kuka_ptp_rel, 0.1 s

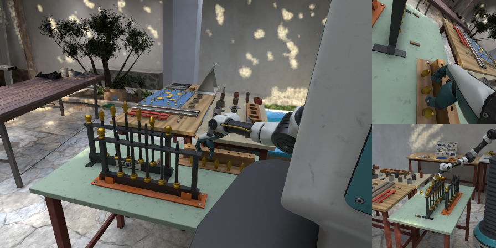R joints 15 36 60 41 -44 -10, 473 -548 70, 0 -1 -100, 98 -18 0, 45, tips 15 17 124, 24 76 126, 6 77 125, -10 40 66, -22 39 60. Torso joints 444. Base. Camera 57 250 585, 51 -77 -38, -82 -57 4

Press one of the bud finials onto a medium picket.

PTP_REL {A1 0.85, A2 -0.59, A3 -2.12, A4 0.34, A5 1.00, A6 -1.50}
GRIP(37.5)
SET_thumb({thumb_x 0.0, thumb_y 1.0, thumb_z 0.0})
SET_index({index_x 0.0, index_y -2.6, index_z 0.0})
SET_middle({middle_x 0.0, middle_y -2.1, middle_z 0.0})
